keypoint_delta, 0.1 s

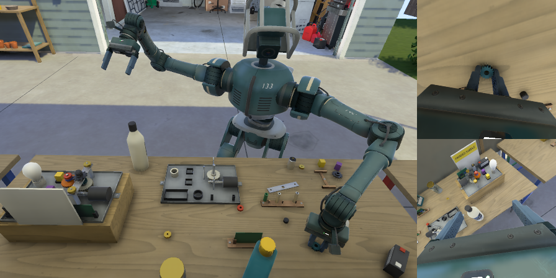R -357 335 874, -30 69 -67, -91 0 41, 110. L 372 731 379, 0 100 0, -87 0 49, 26. Base. Camera 743, 1 61 79, 100 -2 0

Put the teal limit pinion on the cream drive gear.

R500500500 L498503501504500499495500504 B500500500
